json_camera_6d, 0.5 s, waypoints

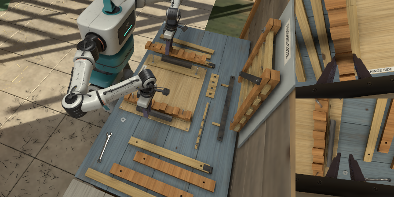R -2 70 1051, 0 59 81, -37 75 -55, 26. L 136 -313 1343, 0 58 81, -36 76 -55, 49. Base. Camera 1023, 0 -58 -81
{"right": {"position": [-0.002, 0.070, 1.051], "rotation": [0.930, 0.296, -0.217, -0.367, 0.754, -0.545], "gripper": 0.026}, "left": {"position": [0.136, -0.313, 1.343], "rotation": [0.933, 0.294, -0.207, -0.360, 0.757, -0.546], "gripper": 0.049}, "base": [0.000, 0.000, 0.000]}

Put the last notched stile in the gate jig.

{"right": {"position": [-0.002, 0.071, 1.052], "rotation": [0.930, 0.296, -0.216, -0.367, 0.754, -0.545], "gripper": 0.026}, "left": {"position": [0.135, -0.272, 1.331], "rotation": [0.930, 0.294, -0.221, -0.368, 0.751, -0.548], "gripper": 0.038}, "base": [0.000, 0.000, 0.000]}
